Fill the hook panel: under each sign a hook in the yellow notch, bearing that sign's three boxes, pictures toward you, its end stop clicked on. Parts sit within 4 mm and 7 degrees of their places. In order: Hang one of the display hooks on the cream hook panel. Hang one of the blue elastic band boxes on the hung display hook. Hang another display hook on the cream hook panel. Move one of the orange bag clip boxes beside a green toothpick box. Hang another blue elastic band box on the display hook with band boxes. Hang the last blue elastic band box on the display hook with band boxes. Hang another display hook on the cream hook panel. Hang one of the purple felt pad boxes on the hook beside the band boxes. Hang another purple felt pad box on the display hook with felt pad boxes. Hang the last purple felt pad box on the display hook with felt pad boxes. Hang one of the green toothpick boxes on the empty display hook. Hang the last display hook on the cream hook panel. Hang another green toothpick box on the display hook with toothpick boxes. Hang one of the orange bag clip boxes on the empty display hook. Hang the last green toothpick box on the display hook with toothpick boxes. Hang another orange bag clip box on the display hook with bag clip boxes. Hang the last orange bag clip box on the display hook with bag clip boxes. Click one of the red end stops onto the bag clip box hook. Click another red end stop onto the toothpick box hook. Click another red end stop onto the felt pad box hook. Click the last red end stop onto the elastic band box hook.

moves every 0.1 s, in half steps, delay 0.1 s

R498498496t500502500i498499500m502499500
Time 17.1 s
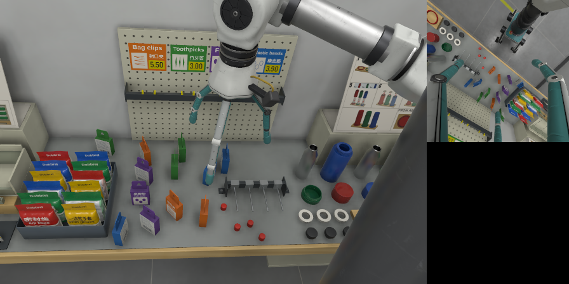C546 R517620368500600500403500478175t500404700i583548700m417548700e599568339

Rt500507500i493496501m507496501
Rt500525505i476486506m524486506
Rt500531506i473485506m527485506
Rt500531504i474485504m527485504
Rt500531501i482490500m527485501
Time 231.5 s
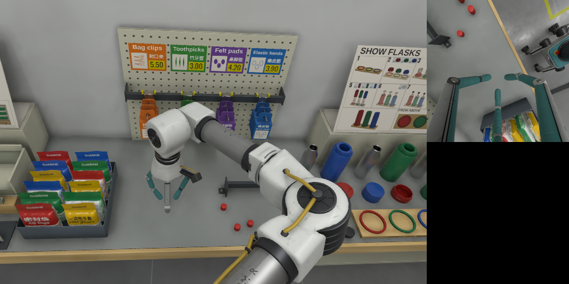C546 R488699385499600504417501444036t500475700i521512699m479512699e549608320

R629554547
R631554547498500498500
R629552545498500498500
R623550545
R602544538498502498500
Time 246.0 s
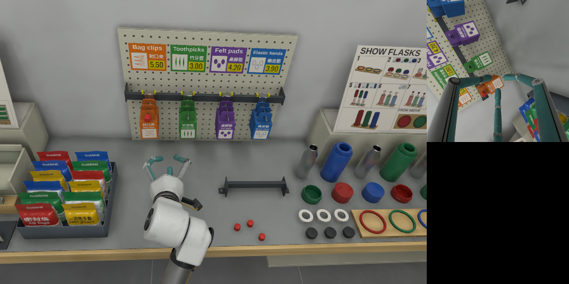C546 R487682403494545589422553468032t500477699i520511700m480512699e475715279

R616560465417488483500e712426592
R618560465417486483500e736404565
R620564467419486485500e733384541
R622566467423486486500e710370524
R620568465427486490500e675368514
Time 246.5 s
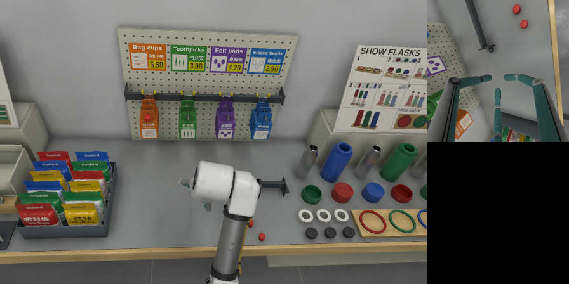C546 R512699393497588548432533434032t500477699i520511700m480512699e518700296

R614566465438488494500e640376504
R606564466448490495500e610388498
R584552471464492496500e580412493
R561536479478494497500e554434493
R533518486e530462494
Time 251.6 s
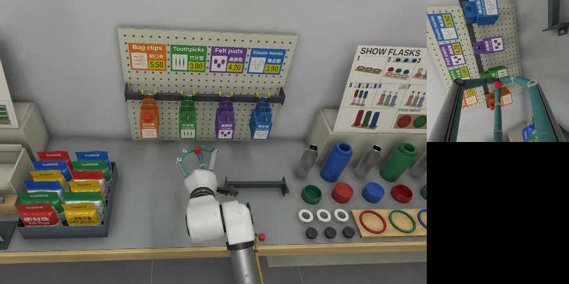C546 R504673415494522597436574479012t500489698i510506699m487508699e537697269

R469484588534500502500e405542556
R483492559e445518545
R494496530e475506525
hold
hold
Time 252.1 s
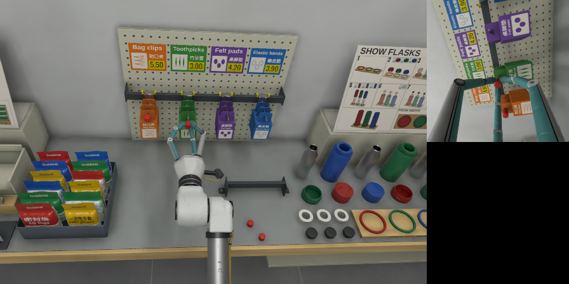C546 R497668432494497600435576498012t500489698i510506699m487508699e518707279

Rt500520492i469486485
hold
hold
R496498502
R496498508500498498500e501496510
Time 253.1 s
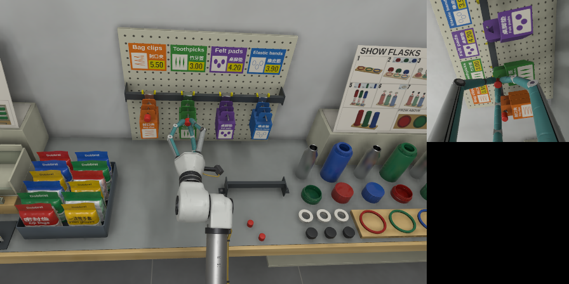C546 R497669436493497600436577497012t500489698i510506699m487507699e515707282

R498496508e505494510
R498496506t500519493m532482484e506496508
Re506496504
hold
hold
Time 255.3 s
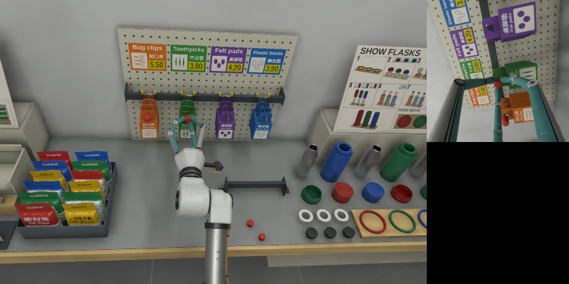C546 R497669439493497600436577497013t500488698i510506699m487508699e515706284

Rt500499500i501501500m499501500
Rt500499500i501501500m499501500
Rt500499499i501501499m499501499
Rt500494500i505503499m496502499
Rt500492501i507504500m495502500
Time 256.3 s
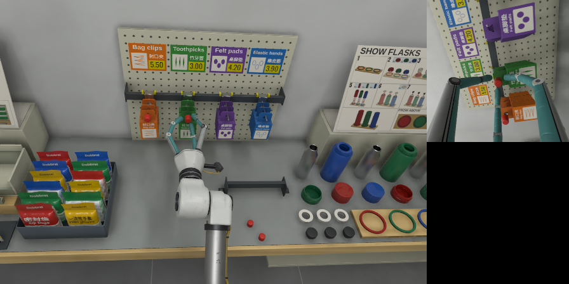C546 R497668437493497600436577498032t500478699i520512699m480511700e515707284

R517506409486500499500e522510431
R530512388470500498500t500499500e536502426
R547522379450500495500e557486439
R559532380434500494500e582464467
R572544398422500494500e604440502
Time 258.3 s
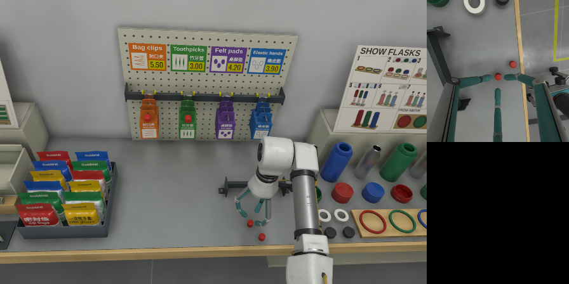C546 R551717386500600500441500419033t500477699i520512699m480511700e556660298

hold
R498520498500500498500
R498544498
R498558496
R498550498
R498532498
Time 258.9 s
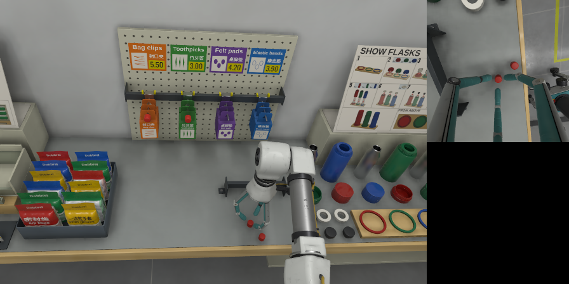C546 R551723386500600500441500419033t500477699i520512699m480511700e556662297

hold
hold
hold
hold
Rt500504500i496498500m505498500
hold
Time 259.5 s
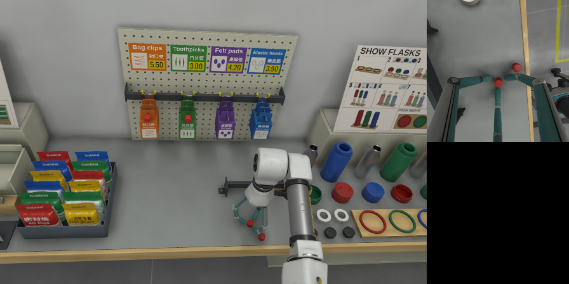C546 R551727386501600500441500419033t500477699i520512699m480511700e555664297

Rt500504500i496497500m505497500
Rt500504500i496497500m504497500
Rt500504500i496498500m504497500
Rt500504500i496498500m505497500
Rt500504501i495498500m505497500
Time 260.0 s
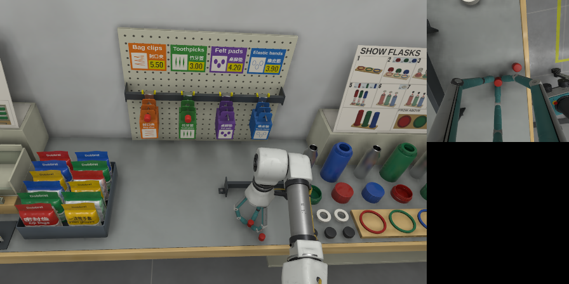C546 R551727386501600500441500419018t500484699i514508700m487507700e555664297

Rt500503499i495497498m506497498
Rt500512495i483490492m517491492
Rt500521491i472484486m528485486
R498482496t500523490i469483484m530483484
R498458498
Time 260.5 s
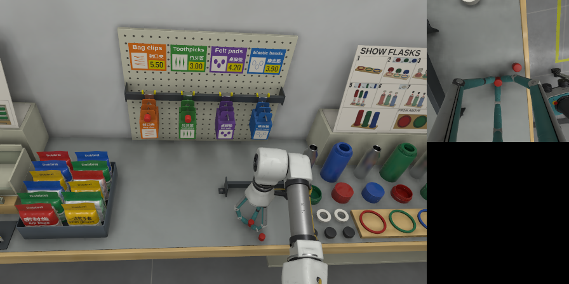C546 R551727386501600500441500419013t500487698i512507699m490505699e555664297

R492426504508500502500t500520492
R483402513522500503500i470481485m530484485e519480485
R471390524542500504500e528490456
R462388532562500504500e530508428
R454392537576500506500e519534411
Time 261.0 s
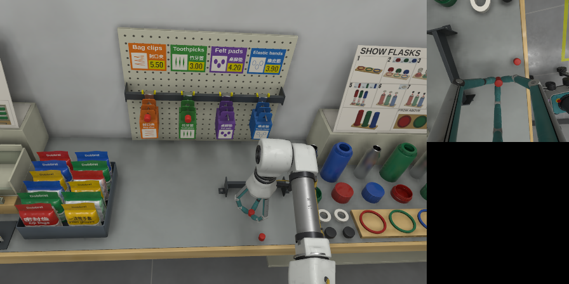C546 R549713389500599511441508420012t500488697i512507699m490505699e558660294

R452398537585500507500e500566402
R454404535587500507500e476596403
R460412534589500507500
R462416538589502507500i470482485m531485485
R463422546591502507500
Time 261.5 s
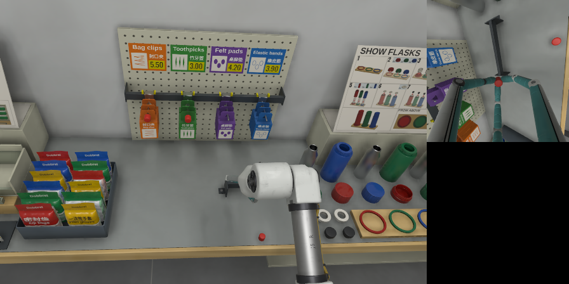C546 R539691401495576564440550437012t500488697i512507699m490505699e558674275

R463430562591502507500
R463442582591500507500
R466452600584500505500
R468464612574500506500e448536537
R476476604556502505500e485502551
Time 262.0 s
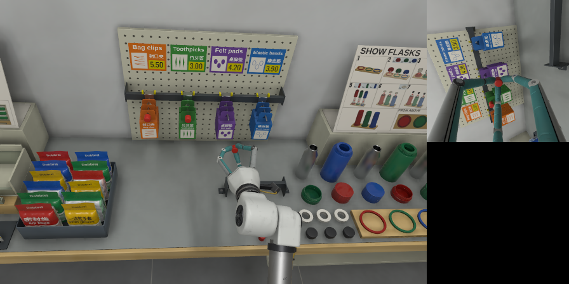C546 R531673418493523597437574478012t500488697i513507699m490506699e539696267

R487488581534502502500e505484550
R493496552e510482537
Rt500516495i472485487m527487487e509486522
Rt500512496i477488490m522490490
hold
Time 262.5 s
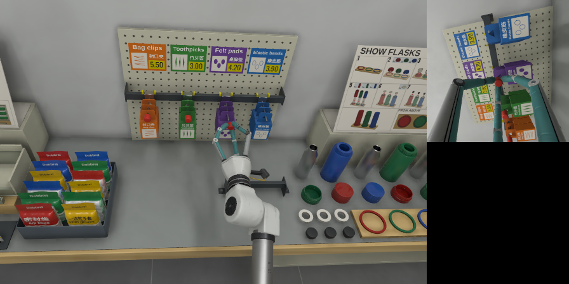C546 R529669434494497600435576498012t500488698i513507699m490506699e536696276

Ri476487489
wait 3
R496494496
R494494496
hold
hold
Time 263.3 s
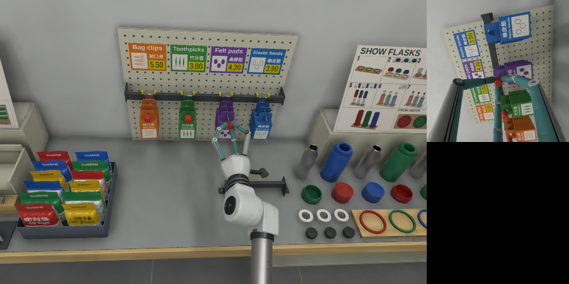C546 R529669435493497600436576498013t500488698i513507699m490506699e536696276

hold
R494494502502500500500
R492492508
R491492513
R493492514
R495494512
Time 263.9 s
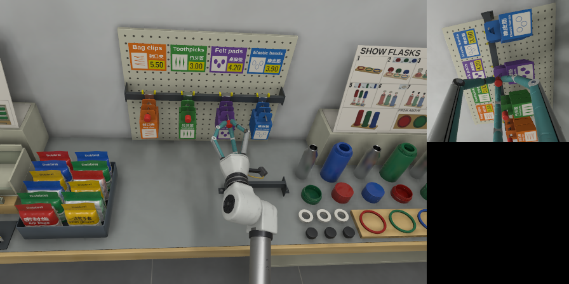C546 R528668436493497600436576498013t500488698i513507699m490506699e535696278

R497494510
R496494508
R496496508t501512496i475488489
R496496504
hold
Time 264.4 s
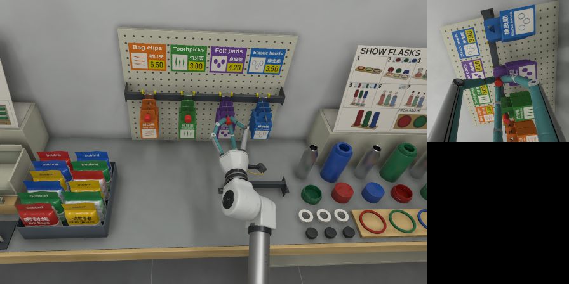C546 R528668439493497600436576498013t500488698i513507699m490506699e535696281

hold
hold
R496494502
R496494506
R494494508e519482509
R496494508e521482509
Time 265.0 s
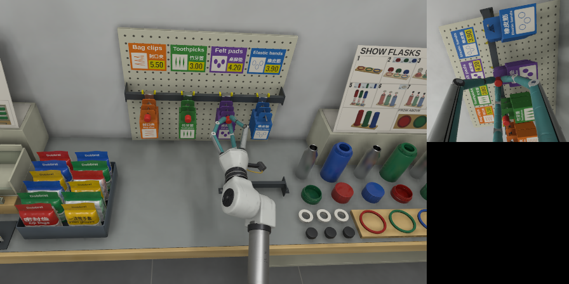C546 R528668440493497600436576498013t500488698i512507699m490506699e535695282

Re516484507
R496496502t501514496i472486487m525489489
R496496498t501516494i470484485m528487486
R498496494t501519493i467483483m531486485
R498496492t501519493
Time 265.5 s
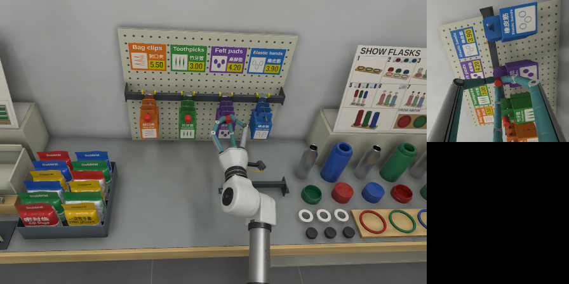C546 R527668441493497600436576498012t500487698i512507699m490506699e536694282

R497494488t501519493i468483484
R497494488t501512496i476488489m522491490
Rt501514495i473487487m525490489
Rt501517494i470485485m528488487
Rt501520493i467483483m531486485
Rt501520493
Rt501519493
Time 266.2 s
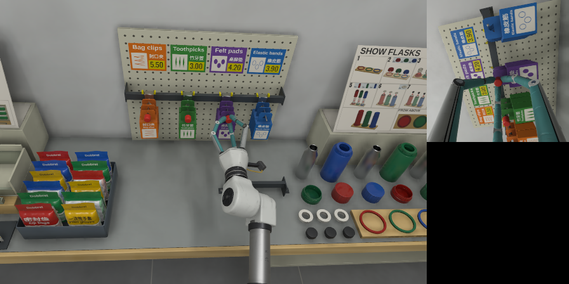C546 R528668441493497600436576498012t500487698i512507699m490506699e536695282

Rt500510497i483491493m516493494
Rt500499500i500500501m500500501
Ri501500500m499500500
Rt500499499i501501499m499500499
Rt500499500i501501499m499501499
Rt500498500i501501499m499501499
Rt500493501i505503500m493504500
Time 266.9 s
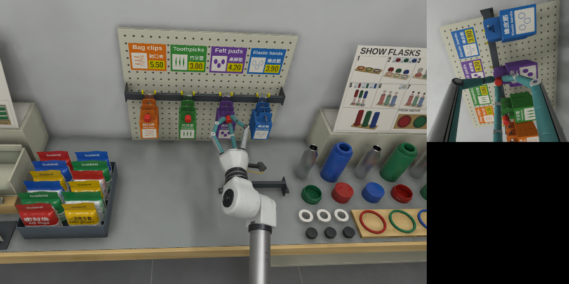C546 R528668440494497600436576498019t500485698i516509699m487507699e536695281

hold
R496496496
hold
R497496482t500499500
R500496458
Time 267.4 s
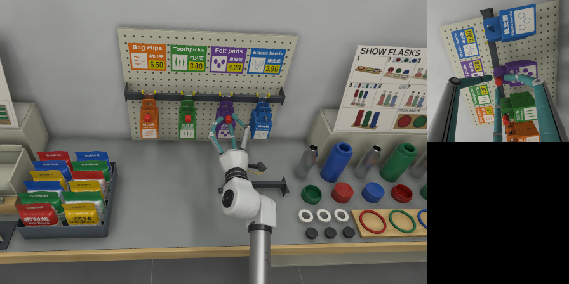C546 R528668440494497600436576498032t500478699i520512699m481511699e536695281

R504500428492498500500
R510506399478498499500
R521514381460500496500
R531526372440500493500e540480434
R541538379426500494500e576444456
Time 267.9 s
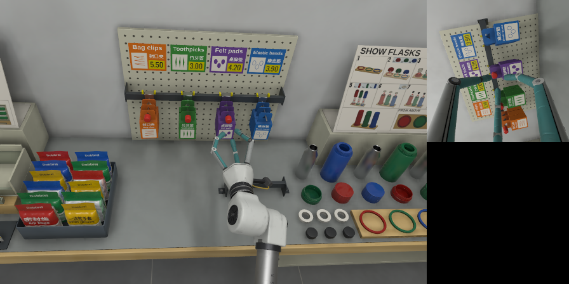C546 R530671422493511599436576487033t500477699i520512699m480511699e535699270

R546550393415500493500
R549560411411500493500
R550564423409500493500
R552568433409500493500
R555572437409500493500
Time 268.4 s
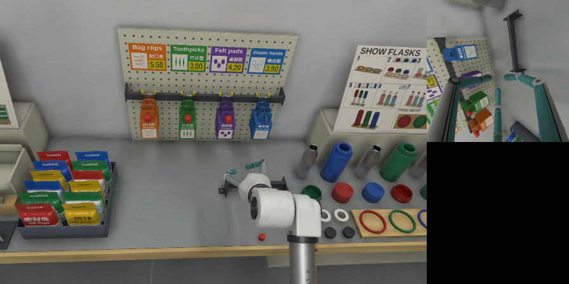C546 R540687400494565575439558446033t500477699i520512699m480511699e552683266

R556576437411500493500
R558582435411500493500
R558582433417500493500
R558580433430500494500e511434559
R551570439446500495500e498470542
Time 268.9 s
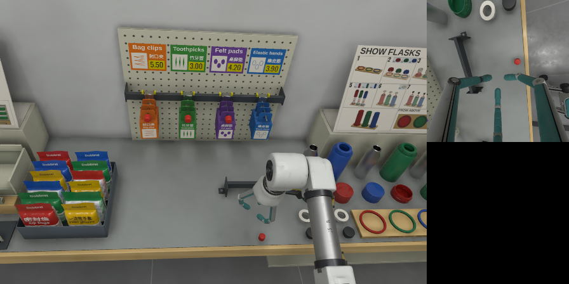C546 R552707384498597522441517421033t500477699i520512699m480511699e565658280

R535554452464500498500e495490526
R520534469480500497500e495500516
R509514483490500499500
hold
hold
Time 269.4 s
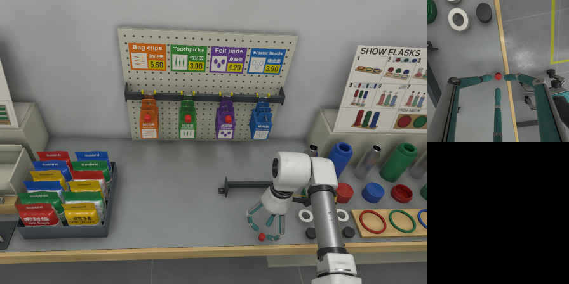C546 R559717375500600500441500419033t500477699i520512699m480511699e565654285

hold
R498498498
hold
hold
R500498498
hold
R500498498
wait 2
R498520498
R498542498
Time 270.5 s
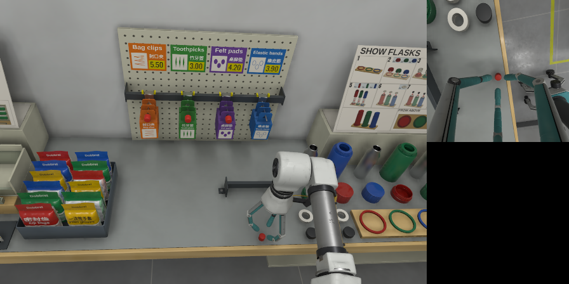C546 R559717375500600500441500419033t500477699i520512699m480511699e564654285

R498554498
R498548498
R498530496
hold
hold
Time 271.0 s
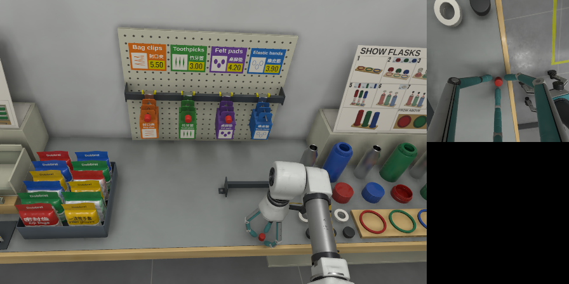C546 R559727375500600500441500419033t500477699i520512699m480511699e563658285

R498498498500502500500
hold
hold
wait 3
R500494496
hold
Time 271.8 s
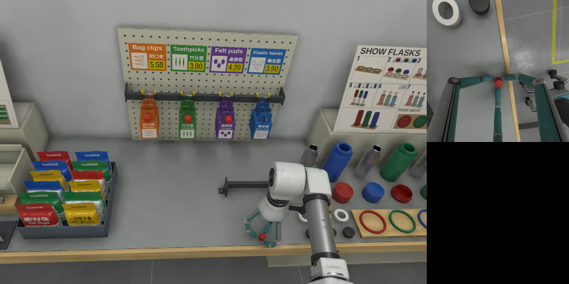C546 R559727375500600500441500420033t500477699i520512699m480511699e563658285

hold
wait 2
Rt500504500i496498500m504498500
hold
Rt500504500i496498500m504498500
Rt500504500i496497500m504498500
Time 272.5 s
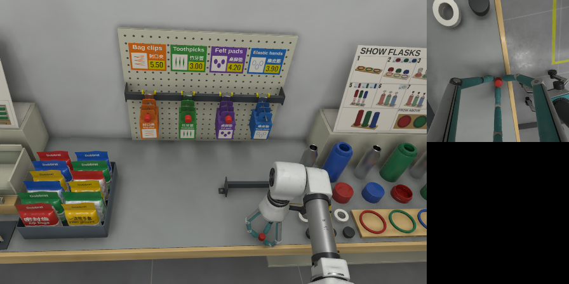C546 R559727375500600500441500420025t500481699i517510699m484509699e563658285

Rt500504500i496497500m504498500
Rt500504500i496498500m504498500
Rt500504500i496498500m504498500
Rt500504499i494497498m505497498
Rt500512496i483490493m517490493
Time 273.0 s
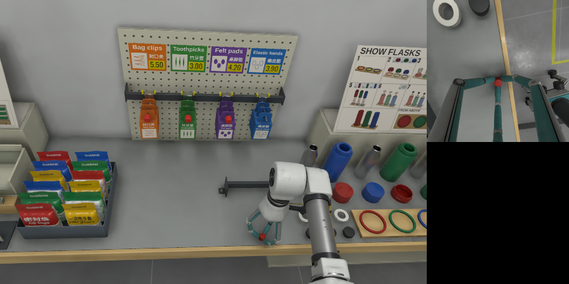C546 R559727375500600500441500420017t500486700i513508700m487508700e563658285

Rt500521491i472484486m527484486
R498482496t500523490i469482485m530483485
R498458498
R498422502510500499500t500520492i470482485e514476491
R498390508524500501500e520474467
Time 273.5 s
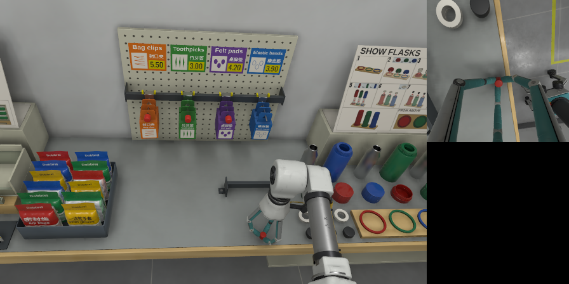C546 R559723375500600500440500420012t500489698i512508699m489506699e564657285

R497374514544500503500i470481485m530485486e519498441
R497368522560498505500e506534426
R498376532572498506500e488572423
R501388548580500505500e468598430
R504404564584502505500e451612443
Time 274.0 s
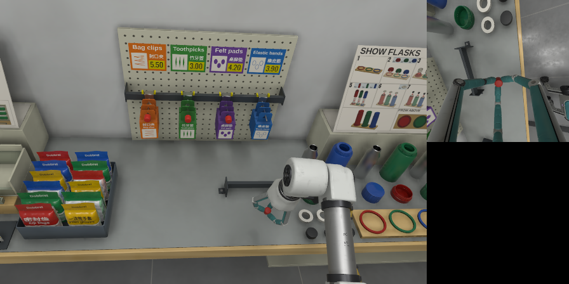C546 R558698383497593537441528424012t500489698i512507699m489506699e566659273

R502424578588502505500
R503440592590500505500
R500452600593500507500
R500456610593500507500
R499458618591502507500
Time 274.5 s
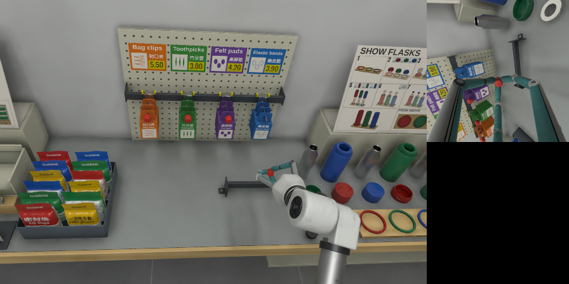C546 R559681404493552585439565455012t500489698i512507699m489507699e553683265

R497458624584502505500
R497462626574504504500e376568611
R497468616558504503500e387542623
R493478593536502502500
R492484563518502501500i470482485m530486486
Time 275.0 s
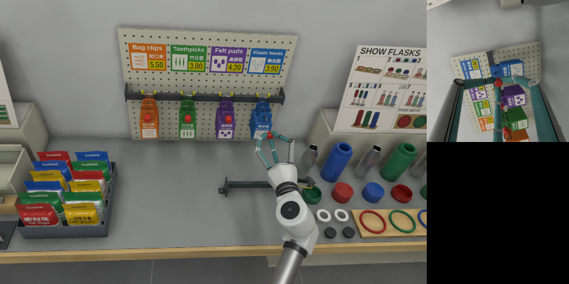C546 R560670430493502600436577494012t500489698i512507699m489507699e529700280

R494490530
R497494510
hold
Rt500519493i469483485
hold
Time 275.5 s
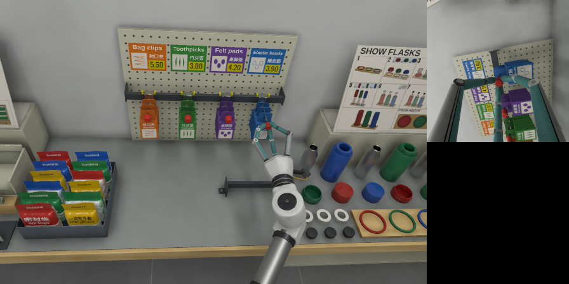C546 R559669437493497600436577498012t500489698i513506699m490507698e524700289

Ri468484484m529484486
R496494502
R494494508502500500500
R495492514
R495494514
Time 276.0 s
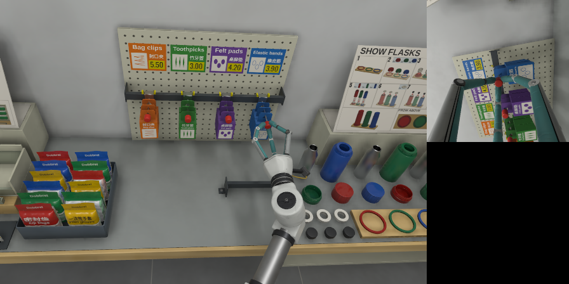C546 R559668438493497600436577498012t500489698i512507699m490507699e524700290

R497494512
R498494508
R498496508
R496496508
R496496508
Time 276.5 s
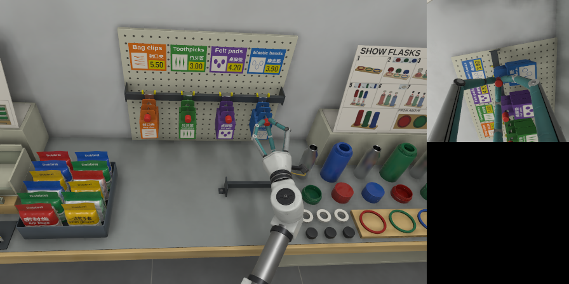C546 R558668440493496600436577499012t500489698i512507699m490507699e523699292

hold
hold
hold
hold
hold
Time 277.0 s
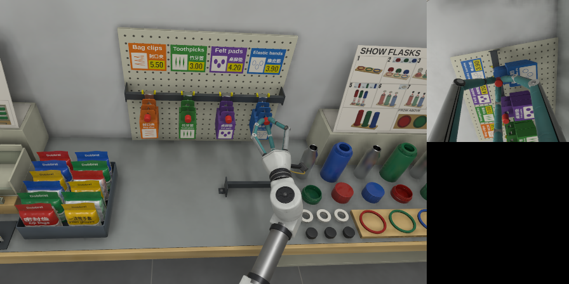C546 R558668442493496600436577499012t500489698i512507699m490507698e523699294

R496494496
hold
hold
hold
R498494502
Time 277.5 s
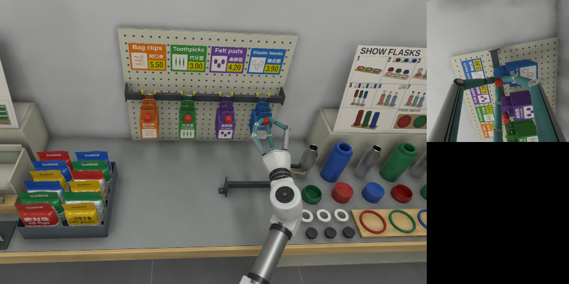C546 R558668442493496600436577499012t500489698i512507699m490507699e523699293

R496494506t501518493i467484483m530486485
R497494510
R496496508
hold
hold
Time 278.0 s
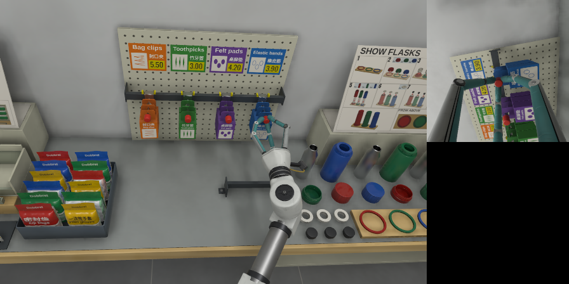C546 R558668443493496600436577499012t500489698i512507699m490507698e523698295

R496496498
R498496496
R498496492
R499496488
hold
hold
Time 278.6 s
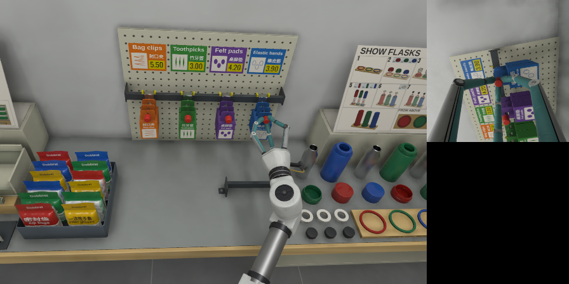C546 R558668443493496600436577499012t500488698i512507699m490507698e523698294

hold
Rt500509497i483492493m516493494
Rt500499500i500500501m500500501
R497496490i501500500m499500500
Rt500499500i501501500m499501500
Rt500499500i500501499m499501499
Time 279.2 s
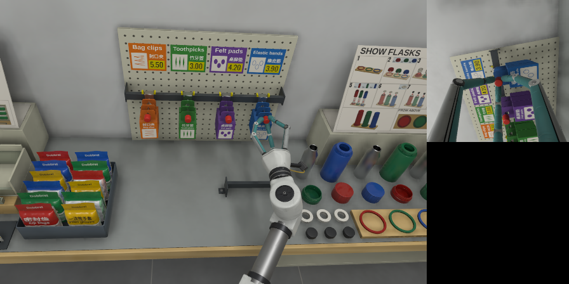C546 R558668442493496600436577499017t500486698i515508700m488508700e523698294

Rt500498499i501501499m498501499
Rt500493500i504503499m494503500
Rt500493501i505503500
Rm495502500
Rt500498501i501500501m498500501
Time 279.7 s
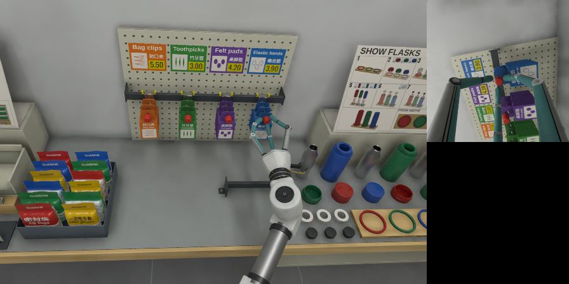C546 R558668442493496600436577499029t500479698i519511699m483511699e523699293

R499494482
R501490456m499500500
R506484422e515518441
R508478393e517522419
R506478391500498500500e513520417
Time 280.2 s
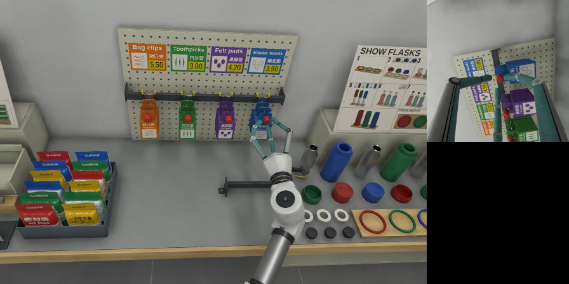C546 R558667436494496600436577499032t500477699i520511700m480511699e524700288

R503480410e510514431
R501486440
R500492468
hold
hold
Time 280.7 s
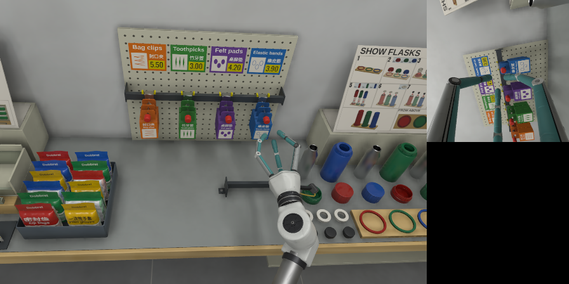C546 R559664419493497600436577498033t500477699i520511700m480511699e527703274

hold
R498496498
hold
hold
hold
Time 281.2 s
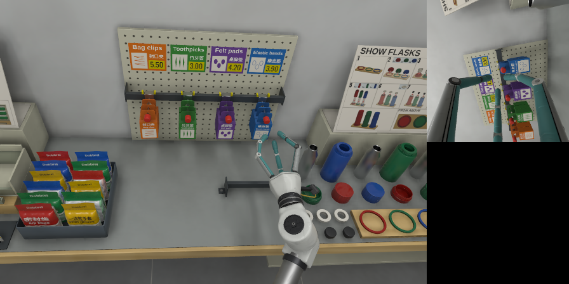C546 R560664419493496600436576498033t500477699i520511700m480511699e527703274

hold
hold
hold
